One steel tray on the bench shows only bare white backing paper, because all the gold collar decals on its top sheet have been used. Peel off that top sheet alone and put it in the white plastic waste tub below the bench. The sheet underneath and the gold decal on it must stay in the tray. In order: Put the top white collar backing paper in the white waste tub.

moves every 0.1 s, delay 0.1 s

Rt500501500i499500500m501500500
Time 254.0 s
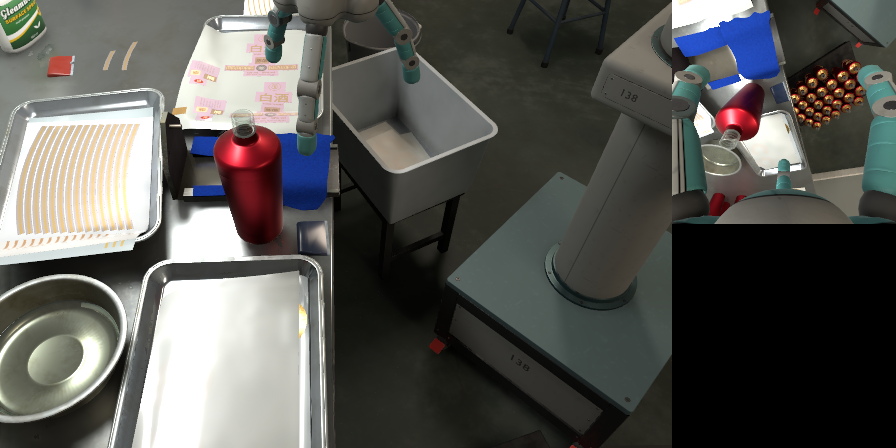C549 R501608399500600500571500430184t500394679i591553679m409553679e601509426

R500504495500503500500t500512500i490494500m510494500
R501510487500507500500
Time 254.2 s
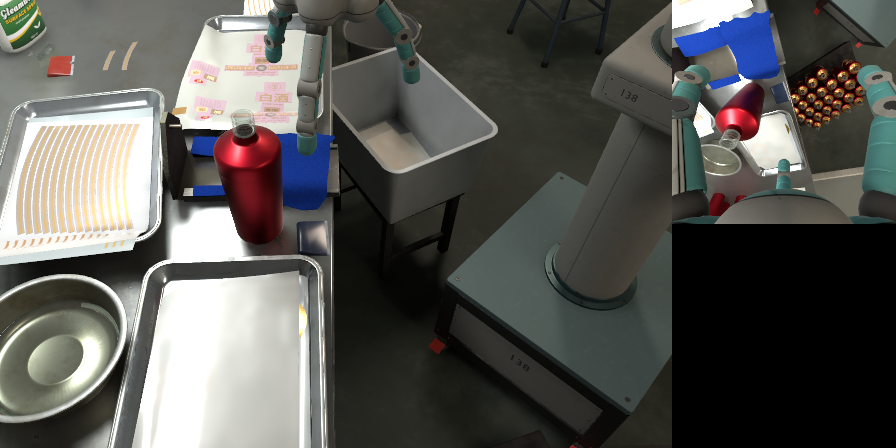C549 R501609398500600500570500429183t500399679i588551680m412551680e601510425

R501515481500512500500t500510499i491495499m509495499
R501518476500516500500t500507499i491495499m509495499
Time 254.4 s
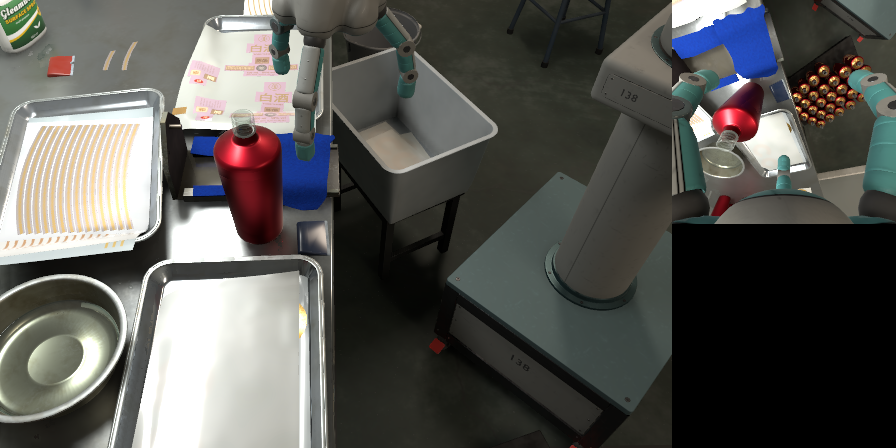C549 R501611395500600500566500425168t500406679i581547679m419547679e601510424

R500520474500518500500t500506500i490494500m510494500
R500520474500518500500t500506500i490494500m510494500
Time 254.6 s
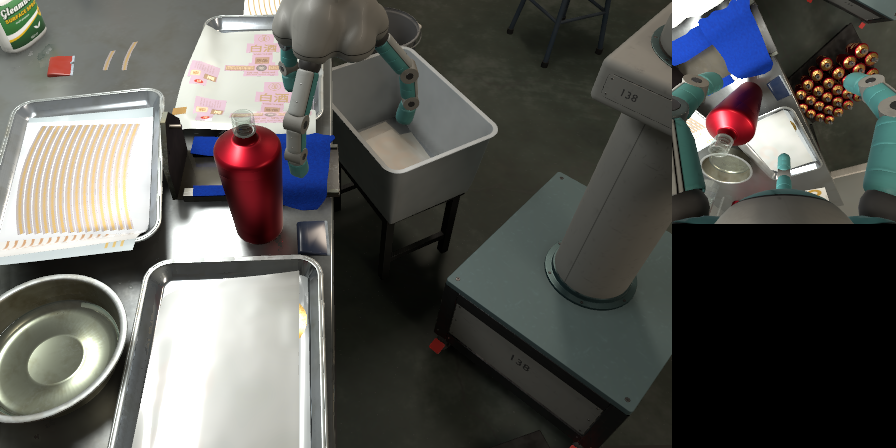C549 R502615390500600500555500417156t500411679i576544679m424544679e599512422

R500520474499518500500t500506500i489494500m511494500
R499520473499519501500t500507500i490494500m510494500
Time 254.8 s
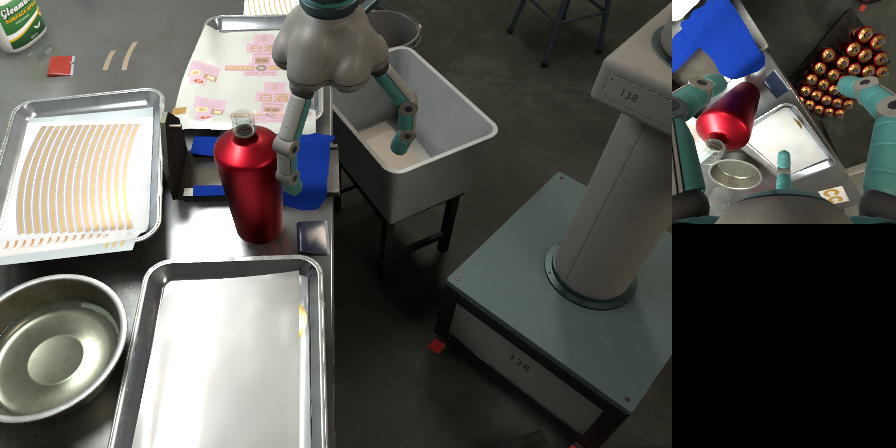C549 R502621383500600500540500408141t500416679i568539679m432539679e596516417

R498519474500519501500t500508500i490494500m510494500
R497520474500518500500t500509500i490494500m510494500
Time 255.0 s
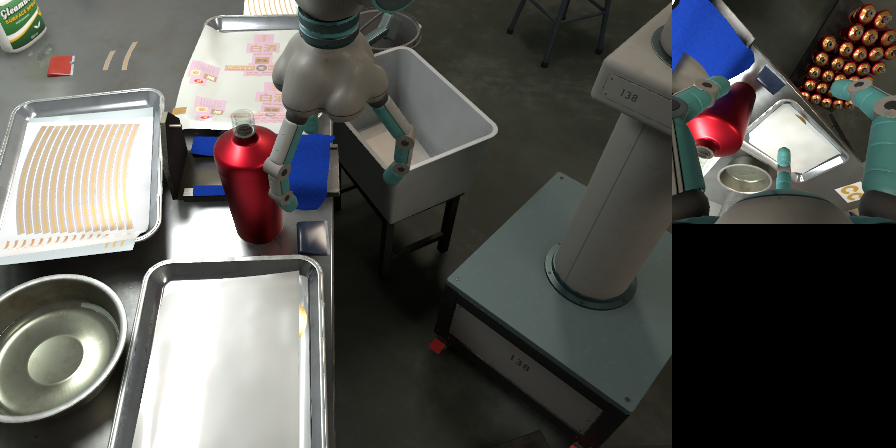C549 R501625377500600501525501403128t500420679i561535679m439535679e595519414

R495519474499518500500t500509500i490494500m510494500
R494519474499518500500t500509500i490494500m510494500
